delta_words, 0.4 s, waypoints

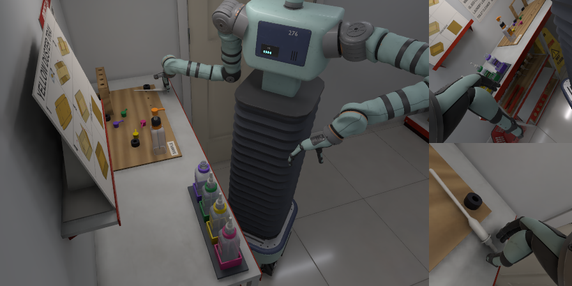R -239 857 1446, 0 100 1, -32 -1 95, 35, tips 13 15 105, 18 63 105, 3 62 105. L 304 697 729, 0 100 0, 100 0 4, 81, tips 13 10 103, 18 -89 104, 3 -90 105. Base. Camera 879, 1 65 76, 100 -1 0

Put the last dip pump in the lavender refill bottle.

R down 9 tipaway 0 close 13t500506500i500491500m500492500 L right 0 B500500500
